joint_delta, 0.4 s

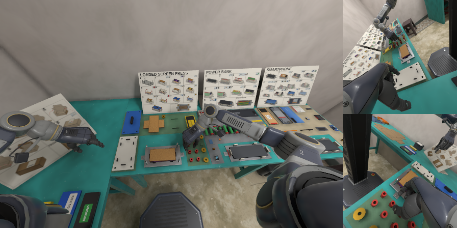R joints 51 65 -98 88 104 -78 -72, 371 -135 71, -16 -4 -99, -31 95 1, 16, tips 15 25 124, 15 68 125, 6 44 74, -10 40 66, -22 40 59. L joints 90 82 -94 96 118 -78 -79, 364 341 170, 0 -1 -100, -18 98 -1, 54, tips 15 0 124, 15 -94 125, 6 -44 74, -10 -40 66, -21 -40 59. Torso joints 611. Base. Camera 111 -6 667, 65 -6 -76, -8 -100 0

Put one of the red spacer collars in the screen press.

R497500487491501513490500t500500500i500500500m500500500r500500500l500500500 L500501501500501499501501i500500500m500500499r500500499l500500500 B500500500
